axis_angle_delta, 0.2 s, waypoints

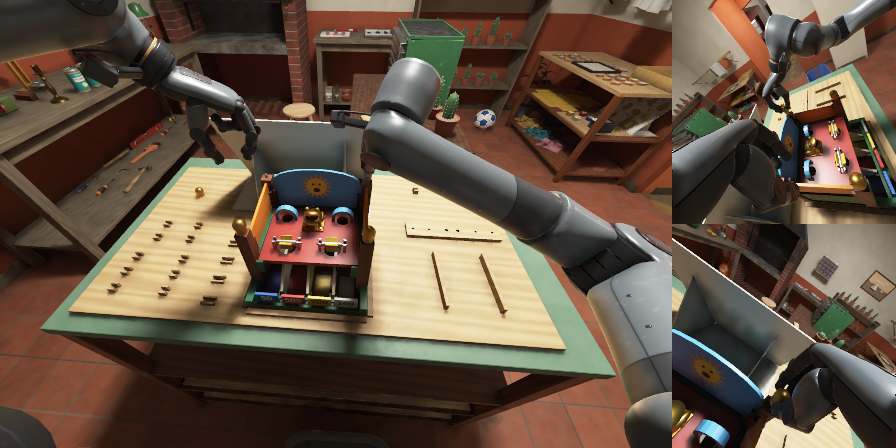R 604 -42 230, 6 7 -100, 100 -3 6, 14, tips 17 30 123, 25 61 125, 6 61 124, -14 44 56. L 519 204 309, -1 0 -100, -47 88 0, 30, tips 17 -24 124, 26 -70 125, 6 -70 125, -13 -40 67. Base. Head 3 46. Camera 131 5 541, 70 3 -72, 5 -100 0

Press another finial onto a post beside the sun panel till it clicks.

right position: 0.0 -0.1 -0.6; rotation: 0.75 -0.67 0.00 0.7; gripper: 0.0; thumb: 0.6 3.5 -1.5; index: -0.2 -2.2 -0.9; middle: 0.0 -1.6 -0.8; ring: 0.0 0.0 0.0
left position: 0.0 -0.1 0.0; gripper: 3.0; thumb: 0.0 0.0 0.0; index: 0.0 0.0 0.0; middle: 0.0 0.0 0.0; ring: 0.0 0.0 0.0
base: 0.0 0.0 0.0
head: -0.1 0.0
